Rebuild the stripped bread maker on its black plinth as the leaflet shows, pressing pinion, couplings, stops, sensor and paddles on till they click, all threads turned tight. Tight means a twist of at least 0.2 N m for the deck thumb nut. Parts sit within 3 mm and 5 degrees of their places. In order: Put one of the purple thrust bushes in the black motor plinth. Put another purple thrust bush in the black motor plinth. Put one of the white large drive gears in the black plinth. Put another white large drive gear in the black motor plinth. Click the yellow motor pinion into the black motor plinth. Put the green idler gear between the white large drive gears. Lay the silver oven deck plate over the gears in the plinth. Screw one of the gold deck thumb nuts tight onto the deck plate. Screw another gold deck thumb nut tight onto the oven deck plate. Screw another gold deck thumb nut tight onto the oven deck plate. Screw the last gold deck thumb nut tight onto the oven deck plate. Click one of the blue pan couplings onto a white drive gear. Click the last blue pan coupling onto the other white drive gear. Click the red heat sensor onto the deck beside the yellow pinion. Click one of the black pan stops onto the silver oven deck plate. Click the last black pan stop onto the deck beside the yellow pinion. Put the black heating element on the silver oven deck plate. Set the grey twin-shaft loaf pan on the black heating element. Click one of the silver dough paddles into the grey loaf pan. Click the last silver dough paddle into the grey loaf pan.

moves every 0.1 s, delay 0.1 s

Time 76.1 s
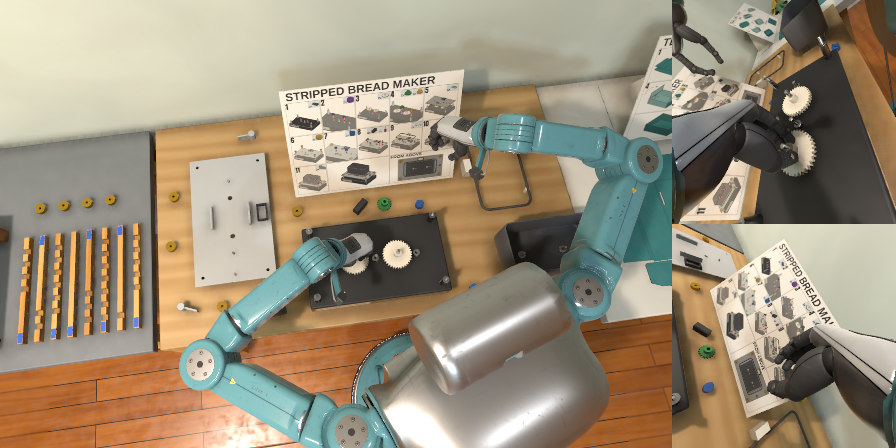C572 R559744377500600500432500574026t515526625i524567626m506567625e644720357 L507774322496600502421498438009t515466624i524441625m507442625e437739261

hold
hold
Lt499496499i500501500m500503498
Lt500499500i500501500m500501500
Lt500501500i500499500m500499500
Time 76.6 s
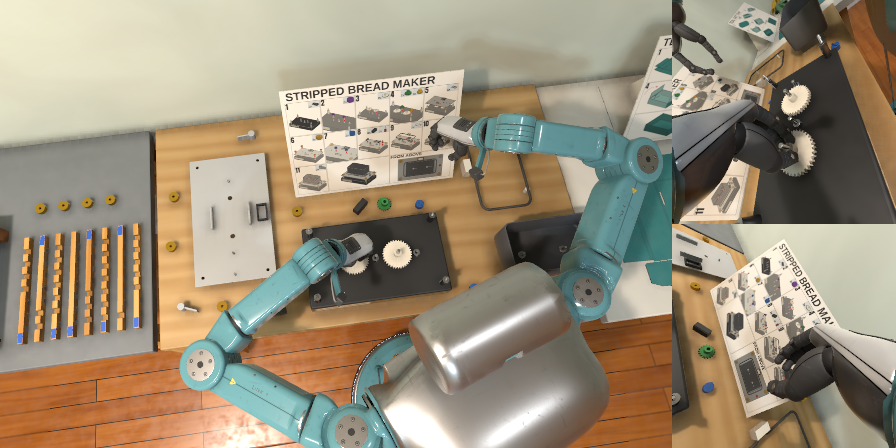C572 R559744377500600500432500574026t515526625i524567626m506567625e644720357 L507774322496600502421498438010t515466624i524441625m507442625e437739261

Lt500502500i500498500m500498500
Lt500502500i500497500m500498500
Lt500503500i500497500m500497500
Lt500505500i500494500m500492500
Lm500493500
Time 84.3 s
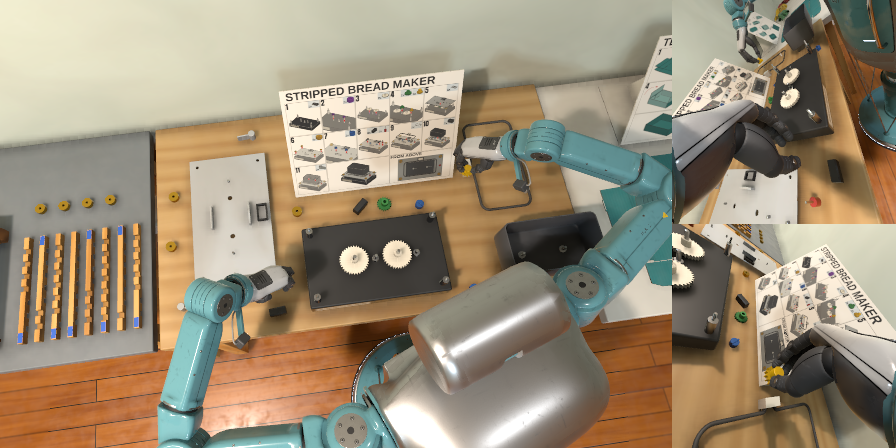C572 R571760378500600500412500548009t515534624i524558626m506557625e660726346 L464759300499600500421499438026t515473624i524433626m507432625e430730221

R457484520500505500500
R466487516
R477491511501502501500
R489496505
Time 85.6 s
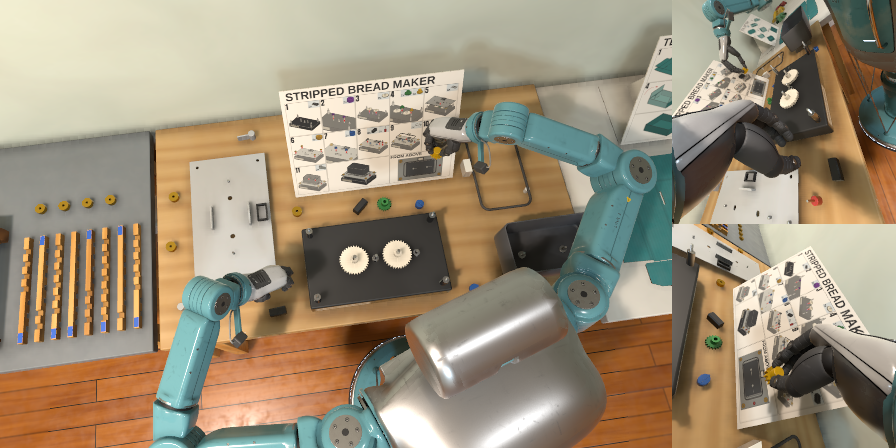C572 R558755381500600500418500557009t515534624i524558626m506557625e645727349 L462759300499600500419499442026t515473624i524433626m507432625e425729222

Ri498489496m500495498 B491541461
L500500499500500499500 B490547455
B489553449
B488558443
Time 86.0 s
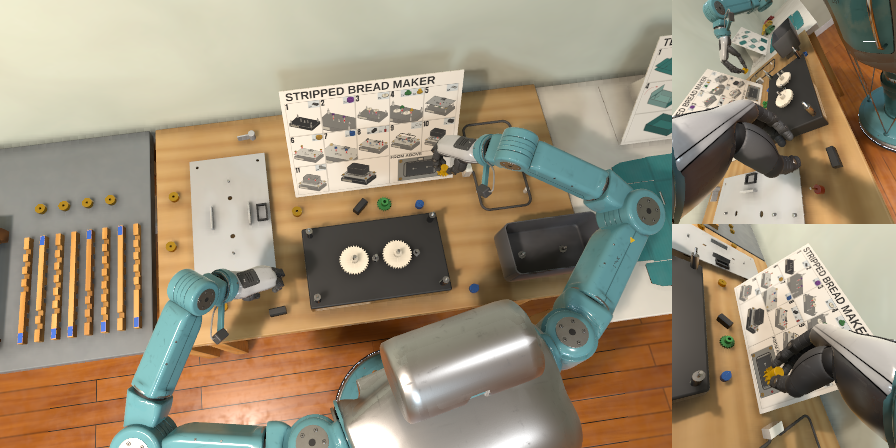C572 R561755368500600500426500567009t515534624i525558626m506557625e643727325 L456759301500600500412500453026t515473624i524433626m507432625e408729228

B487562439
B487565437
B487567435
B487567434
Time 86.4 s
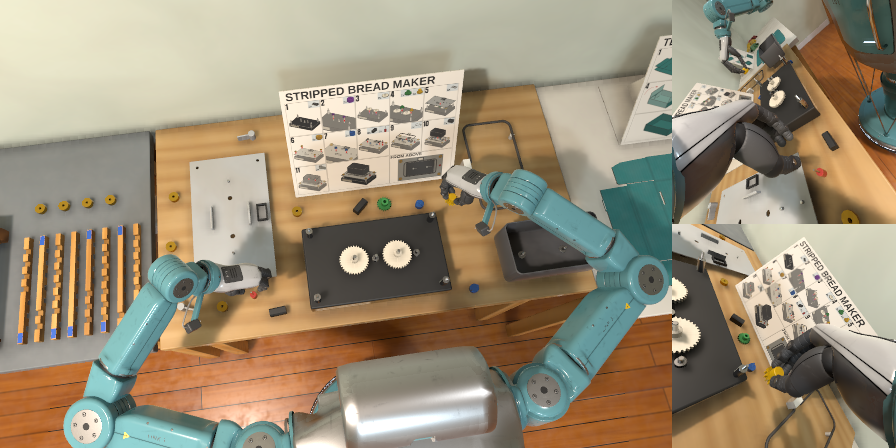C572 R564754348500600500440500580009t515534624i525558626m506557625e636727290 L447759303500600500404500471026t515473624i524433626m507432625e386729241

B487567435
B487565436
B487562439
B488559443
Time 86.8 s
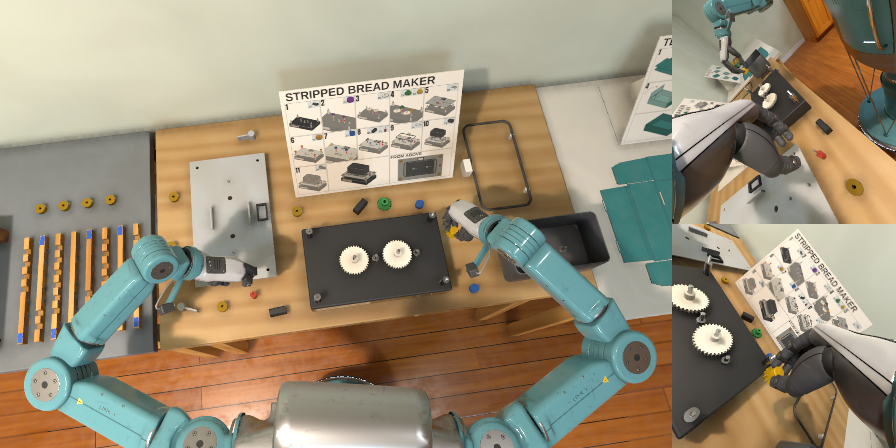C572 R562754329500600500457500590009t515534624i525558626m506557625e622727258 L439759307500600500400500490026t515473624i524433626m507432625e368729258

B488554447
R500500501 B489548452
B491541459
B493534467
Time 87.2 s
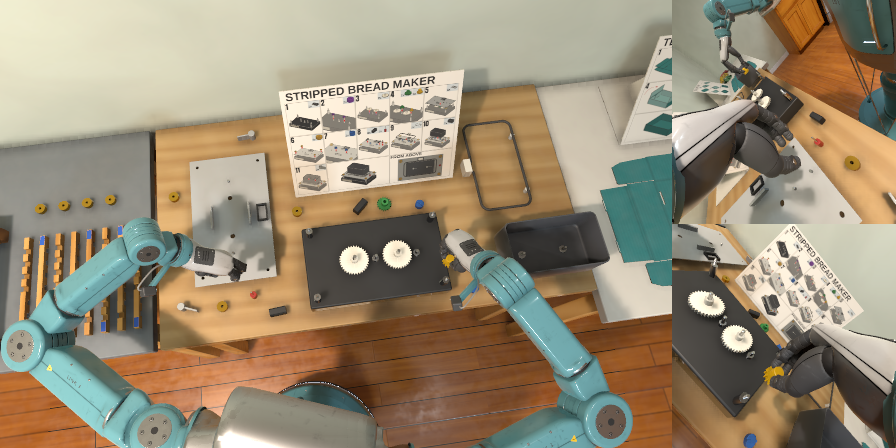C572 R559754314500600500471500596009t515534624i525558626m506557625e607727235 L434759310500600500400500505026t515473624i524433626m507432625e356729273

Rt503514496 B494527474
B495518482
B497509491
L501500500
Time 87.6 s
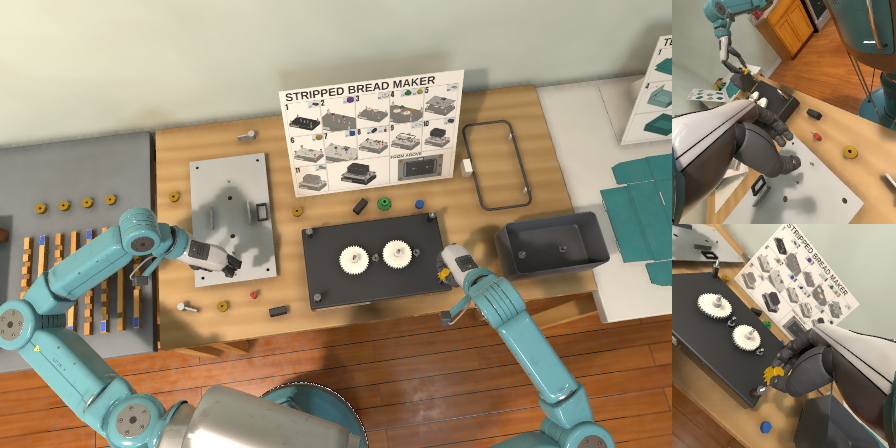C572 R557754309500600500476500597009t515533625i525558626m506557625e601727227 L432759312500600500401500511026t515473624i524433626m507432625e352729279

hold
hold
hold
hold
R497504506500501500500
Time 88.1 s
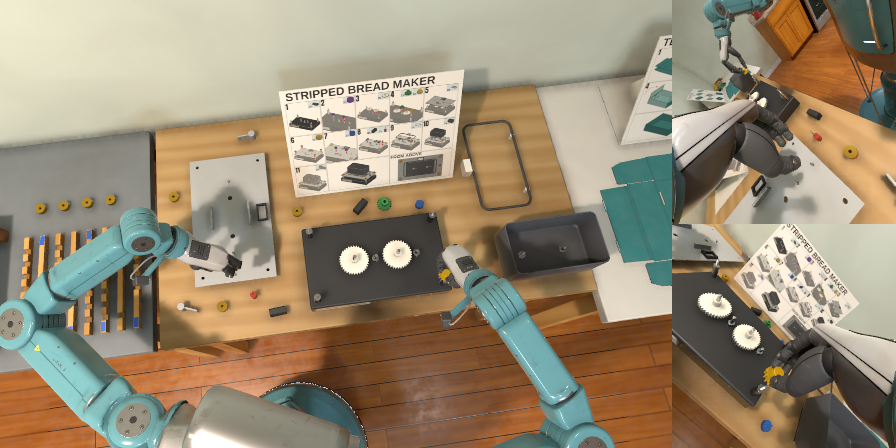C572 R557754309500600500476500597009t515533625i525558626m506557625e601727227 L432759312500600500401500511026t515473624i524433626m507432625e352729279

R492508512500502500500
R486514522500504500500
R482519529500505500500
R480522533500505500500
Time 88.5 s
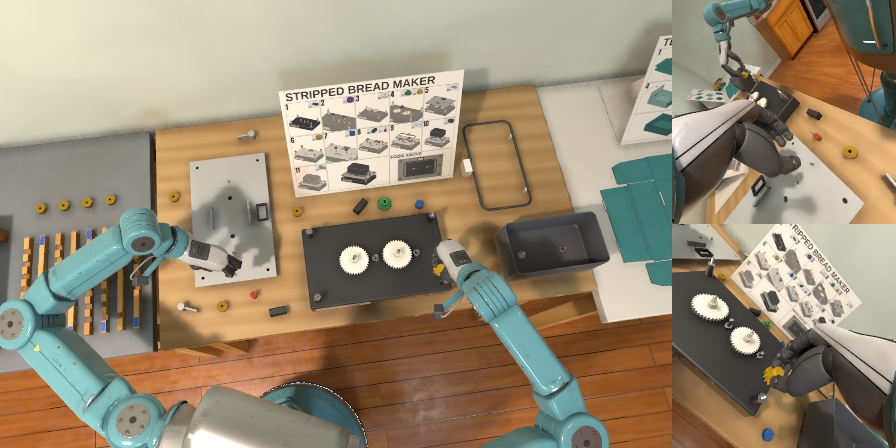C572 R553759316500600500480500598009t515533625i525558626m506557625e597730236 L432759312500600500401500511026t515473624i524433626m507432625e352729279

R480521532500505500500
R485518523500504499500
R492514512501503499500
R497508504501501500500
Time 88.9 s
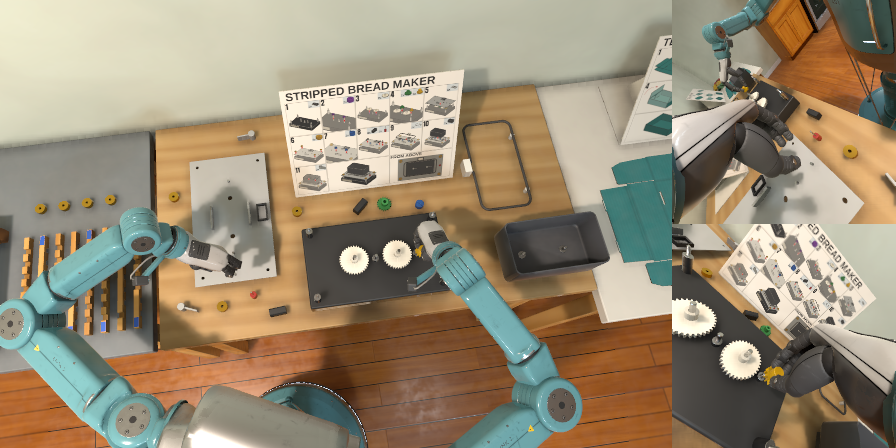C572 R546767327500600499487501599009t515533625i525558626m506557625e591734246 L432760312500600500401500511026t515473624i524433626m507432625e352729279

R499503501
hold
hold
hold
Rt504514496
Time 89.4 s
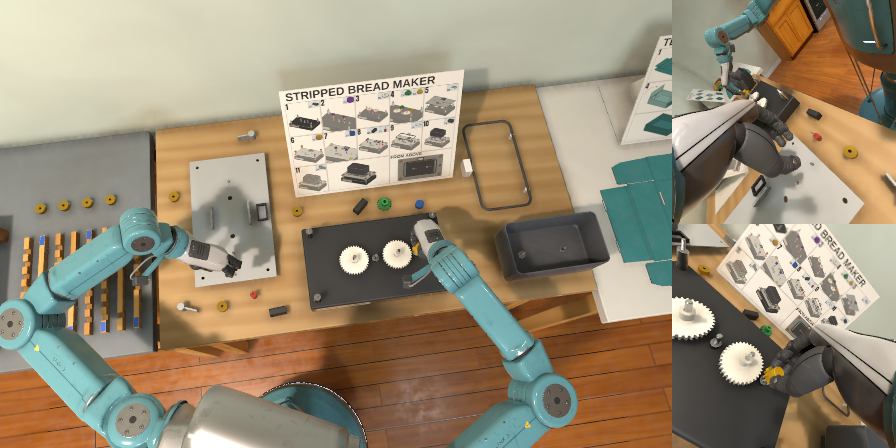C572 R545768327500600500487500599009t515533625i525558626m506557625e591734246 L432759312500600500401500511026t515473624i524433626m507432625e352729279

hold
hold
R501501500500497501500
R501502500500492503500t502511497i497492497m500497499
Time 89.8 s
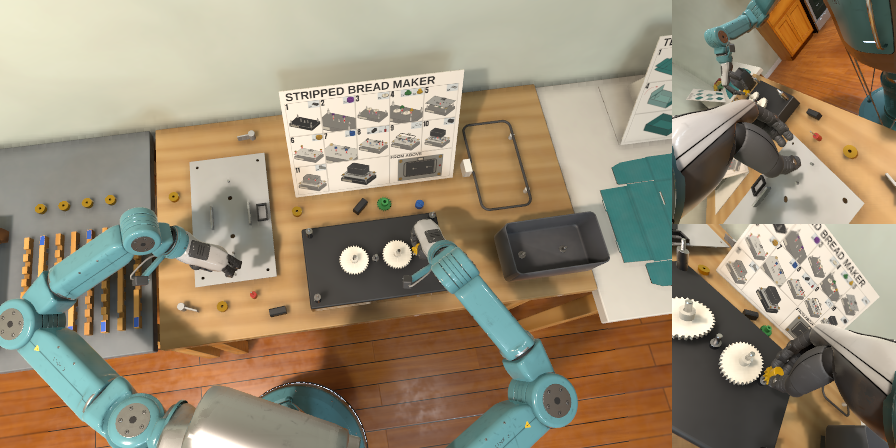C572 R545768327500600500485500599009t516533625i525558626m506557625e591734245 L432759312500600500401500511026t515473624i524433626m507432625e352729279

R502503500500492503500
R501505500500495502500m500498499
R500505500
R500505500
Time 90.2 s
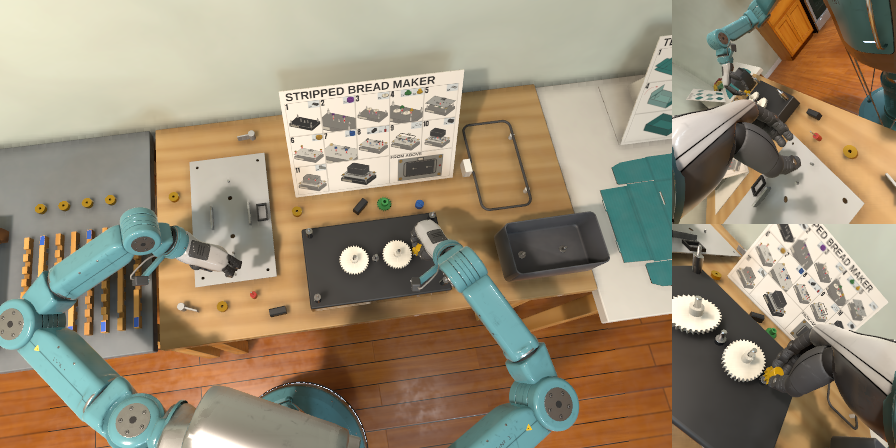C572 R546770327496600500477499597010t516533625i524558626m506557625e592735244 L432759312500600500401500511026t515473624i524433626m507432625e352729279

R500505500
R500505500
R500505500
R500505500
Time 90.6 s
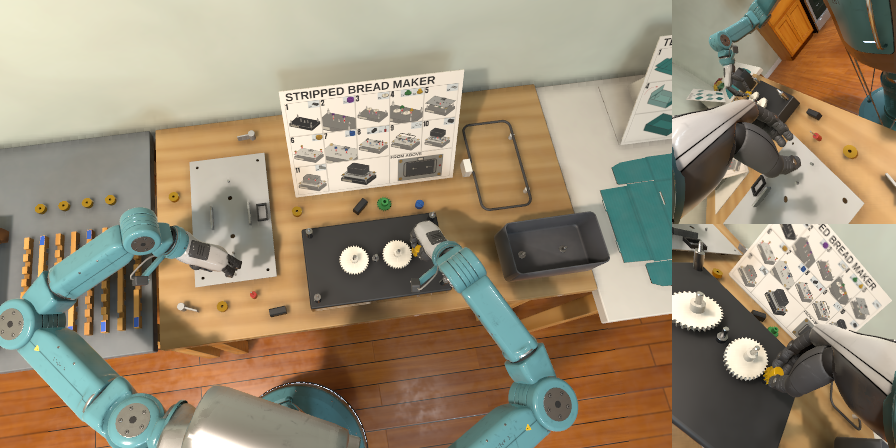C572 R546772327496600500477499597010t516533625i524558626m506557625e592736244 L432759312500600500401500511026t515473624i524433626m507432625e352729279

R500505500
R500505500
R500504500
hold
